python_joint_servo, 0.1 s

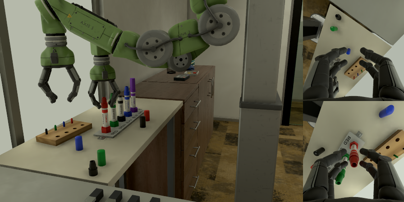R joints -34 -3 45 73 115 153 113, 432 37 123, 0 -1 -100, 80 60 0, 31, tips 19 -24 146, 18 23 147, -18 24 147, -18 -23 147. L joints 11 -29 88 58 73 -163 -88, 444 270 205, 0 0 -100, 87 50 0, 31, tips 19 23 147, 18 -24 146, -18 -24 146, -18 24 147. Torso joints 782. Base. Camera -81 947 398, 32 -91 -25, -94 -33 -2
right.servo_j([-0.592, -0.058, 0.792, 1.270, 2.007, 2.676, 1.964])
right.gripper.move(0.031)
right.move_thumb(0.019, -0.024, 0.146)
right.move_index(0.018, 0.023, 0.147)
right.move_middle(-0.018, 0.024, 0.147)
right.move_ring(-0.018, -0.023, 0.147)
left.servo_j([0.195, -0.501, 1.538, 1.020, 1.278, -2.841, -1.538])
left.gripper.move(0.031)
left.move_thumb(0.019, 0.023, 0.147)
left.move_index(0.018, -0.024, 0.146)
left.move_middle(-0.018, -0.024, 0.146)
left.move_ring(-0.018, 0.024, 0.147)
torso.move(0.782)
base.move(0.000, 0.000, 0.000)

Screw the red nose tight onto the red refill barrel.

right.servo_j([-0.603, -0.060, 0.798, 1.265, 2.006, 2.676, 1.941])
right.gripper.move(0.032)
right.move_middle(-0.018, 0.024, 0.146)
right.move_ring(-0.018, -0.024, 0.147)
left.move_thumb(0.019, 0.024, 0.146)
left.move_index(0.018, -0.025, 0.146)
